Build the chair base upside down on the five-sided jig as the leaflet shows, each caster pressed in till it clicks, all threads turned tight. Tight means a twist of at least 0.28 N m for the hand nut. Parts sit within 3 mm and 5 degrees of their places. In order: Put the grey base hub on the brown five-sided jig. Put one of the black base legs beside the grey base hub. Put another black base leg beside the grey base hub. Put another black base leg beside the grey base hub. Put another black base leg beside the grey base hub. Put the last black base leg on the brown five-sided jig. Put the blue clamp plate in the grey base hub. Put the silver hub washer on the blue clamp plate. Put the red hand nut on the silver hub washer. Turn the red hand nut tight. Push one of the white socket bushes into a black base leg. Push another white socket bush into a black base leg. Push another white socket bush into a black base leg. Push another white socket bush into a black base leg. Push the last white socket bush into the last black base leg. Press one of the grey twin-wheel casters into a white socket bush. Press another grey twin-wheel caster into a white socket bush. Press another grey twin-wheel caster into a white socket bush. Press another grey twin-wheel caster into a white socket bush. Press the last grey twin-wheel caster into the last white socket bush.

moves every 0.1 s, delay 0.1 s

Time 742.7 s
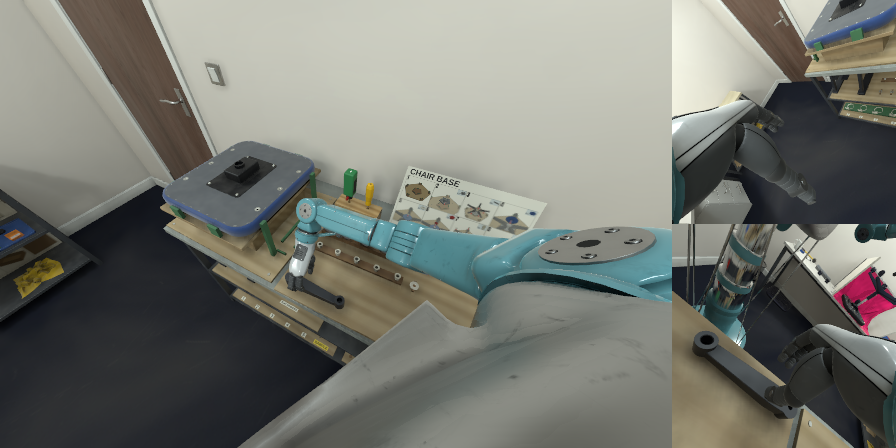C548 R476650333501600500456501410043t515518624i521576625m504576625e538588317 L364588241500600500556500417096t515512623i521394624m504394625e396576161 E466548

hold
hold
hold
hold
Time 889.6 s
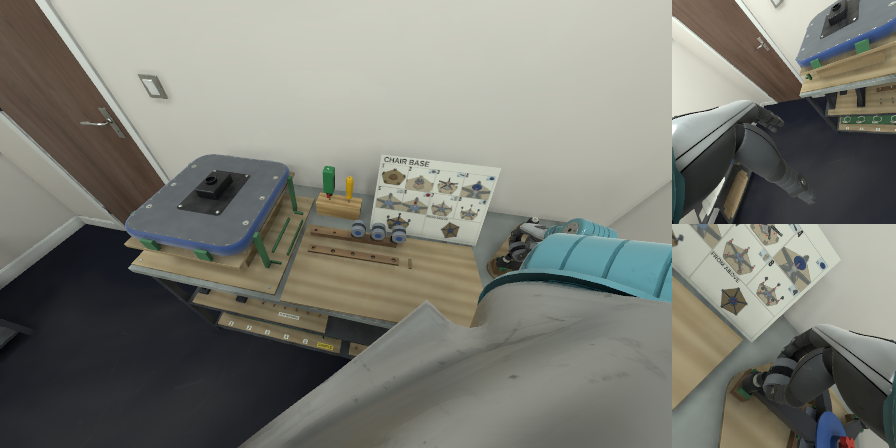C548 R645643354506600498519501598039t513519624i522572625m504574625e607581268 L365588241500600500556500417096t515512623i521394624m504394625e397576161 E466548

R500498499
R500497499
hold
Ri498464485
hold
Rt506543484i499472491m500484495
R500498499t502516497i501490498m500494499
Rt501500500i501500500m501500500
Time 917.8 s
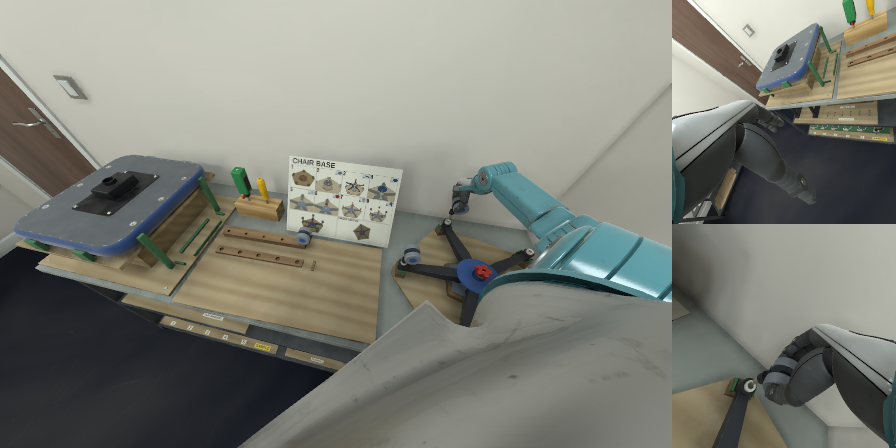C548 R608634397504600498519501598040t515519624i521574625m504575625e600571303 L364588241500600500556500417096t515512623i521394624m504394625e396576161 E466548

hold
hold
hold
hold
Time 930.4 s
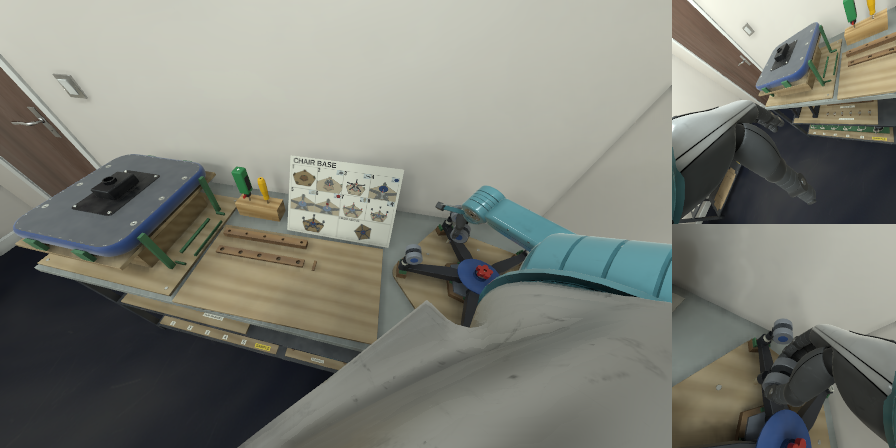C548 R602634367501600498561501579040t515519624i521574625m504575625e611573281 L365588241500600500556500417096t515512623i521394624m504394625e397576161 E466548

R567500494499507499500e508489491
R567500494500507499500e506491495
R567501494500507499500e505492499
R567500494500507499500e504491506
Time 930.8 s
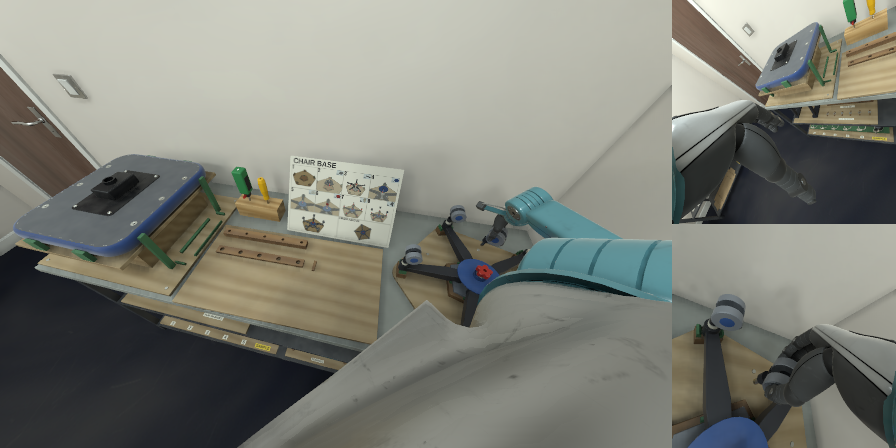C548 R631635365500600497569502573040t515519624i521574625m504575625e614569277 L365588241500600500556500417096t515512623i521394624m504394625e397576161 E466548

R567500494500507499500
R566501494500507499500
R558501495500506499500
R545501497500505499500
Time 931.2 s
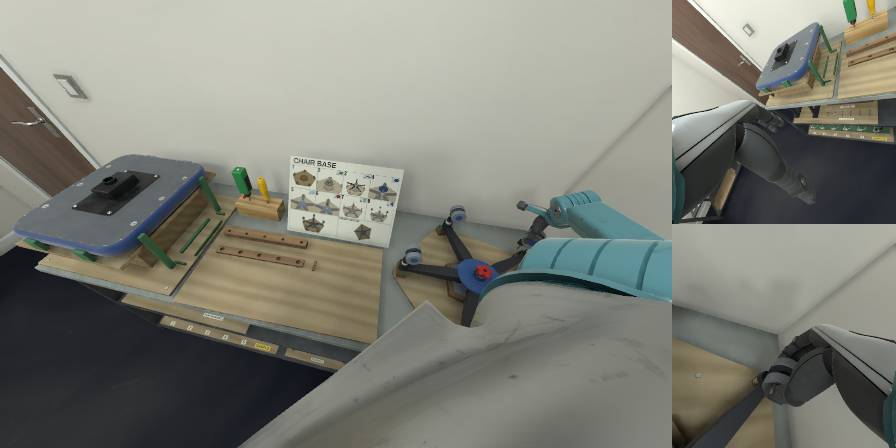C548 R659635362500600497576502565040t515519624i521574625m504575625e615565281 L364588241500600500556500417096t515512623i521394624m504394625e397576161 E466548

R528501498500503499500
R512500499
hold
hold
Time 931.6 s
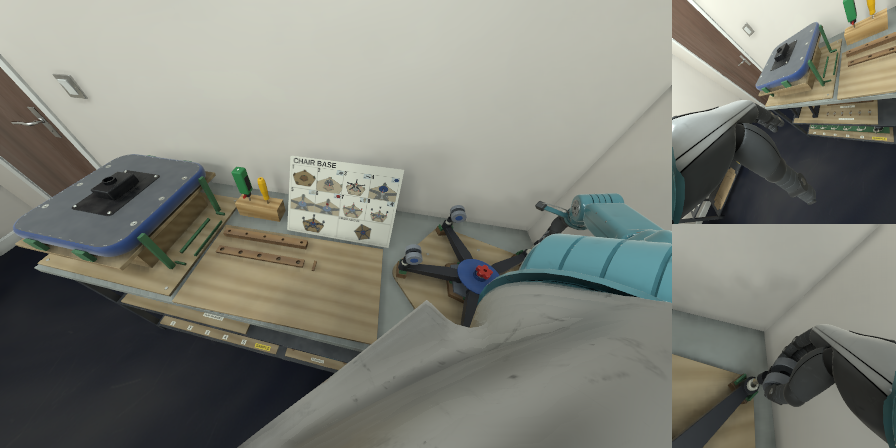C548 R669635361501600497578502563040t515519624i521574625m504575625e613564288 L365588241500600500556500417096t515512623i521394624m504394625e397576161 E466548

hold
hold
R500502499
R500503497499500499500
R499503498
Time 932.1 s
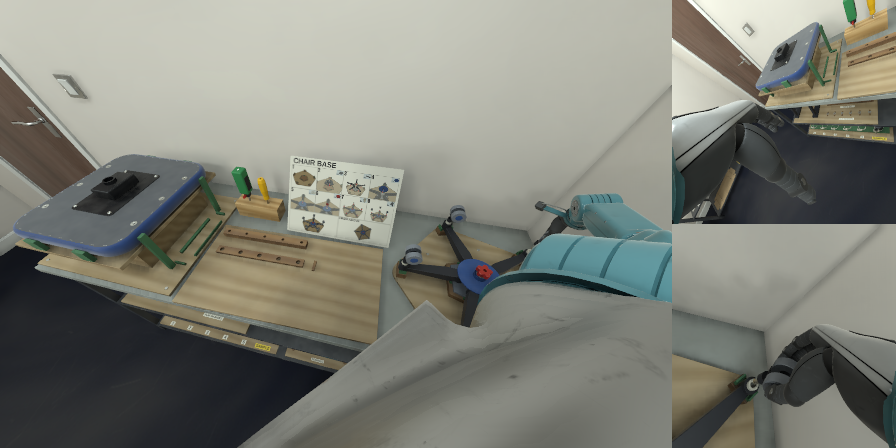C548 R669635361501600497578501563040t515519624i521574625m504575625e613564288 L365588241500600500556500417096t515512623i521394624m504394625e397576161 E466548

R499503499
R500506500
R500508500
R500506500
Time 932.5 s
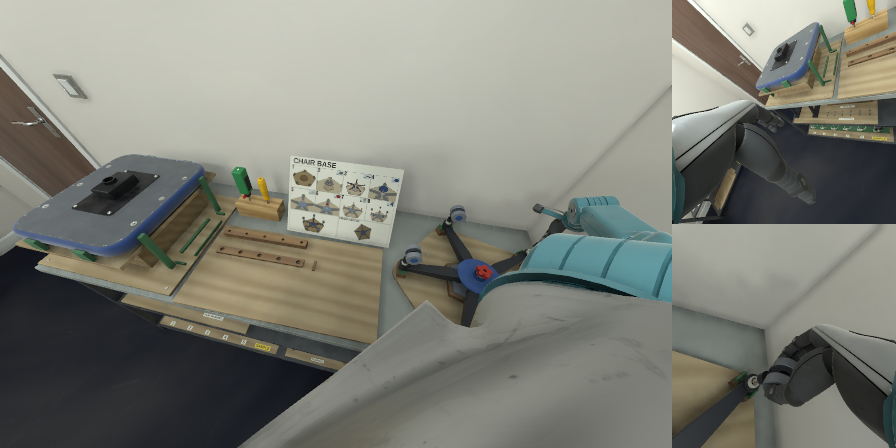C548 R669637360502600496578501563040t515519624i521574625m504575625e613565289 L365588241500600500556500417096t515512623i521394624m504394625e397576161 E466548

R500502500
hold
hold
R500504500t503539486i499473492m501485496
R500508500t505551476i499464487m501480494
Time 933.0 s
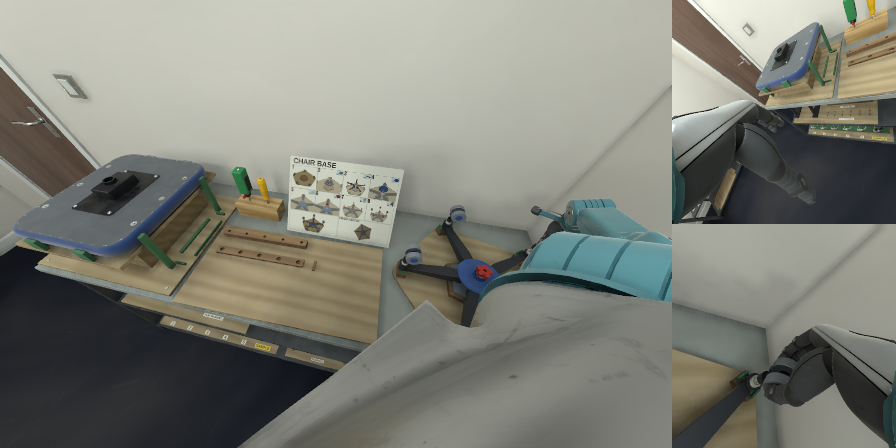C548 R669639360502600496578501563040t515519624i521574625m504575625e612566289 L364588241500600500556500417096t515512623i521394624m504394625e397576161 E466548

R500510500t506552475i499464486
R500509500t506553474i499463485m500479493
R500509500
R499510499
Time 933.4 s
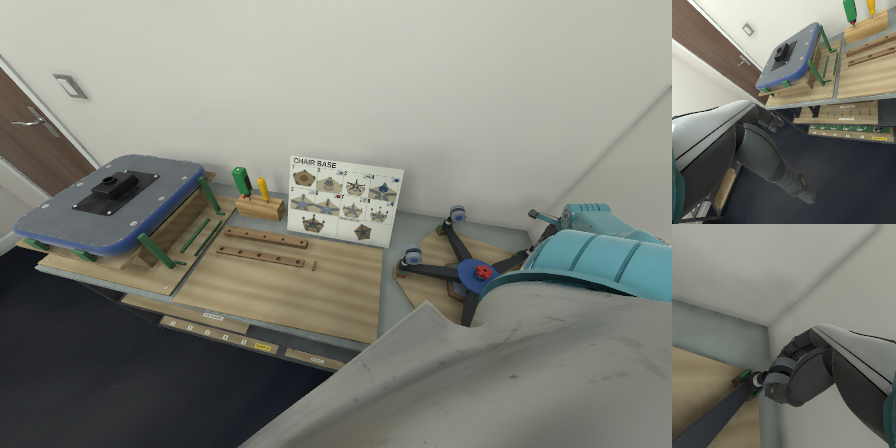C548 R669642360502600496578501563039t514520624i523573625m505575625e610568292 L365588241500600500556500417096t515512623i521394624m504394625e397576161 E466548

R500513498
R500517498t509553473
R500517498
hold
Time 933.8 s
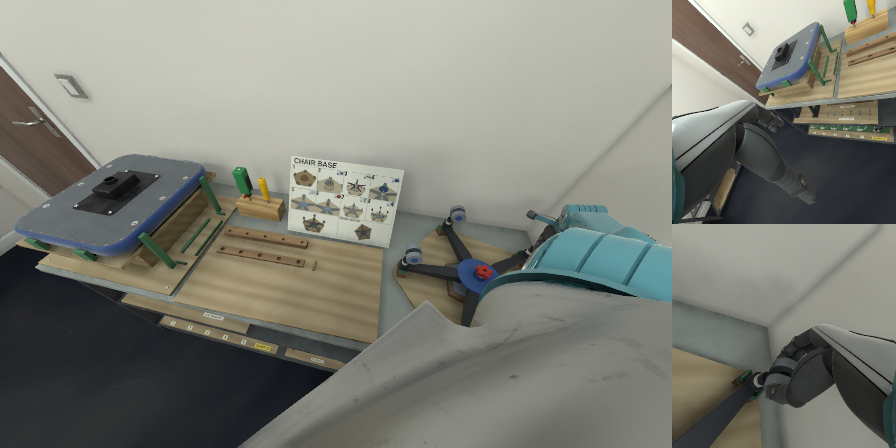C548 R670643362503600497578500563039t513519624i523572625m505574625e609568295 L365588241500600500556500417096t515512623i521394624m504394625e398576162 E466548

R500514497
R499509497
R499505497
R499502498
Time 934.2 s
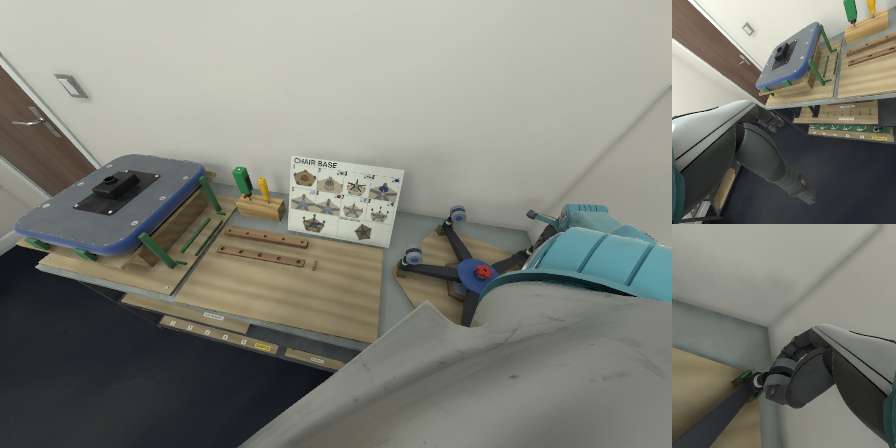C548 R670643361502600496578500563039t513519624i523572625m505573625e609568295 L365588241500600500556500417096t515512623i521394624m504394625e397576161 E466548

R499500498
R499499498
R499498499
hold
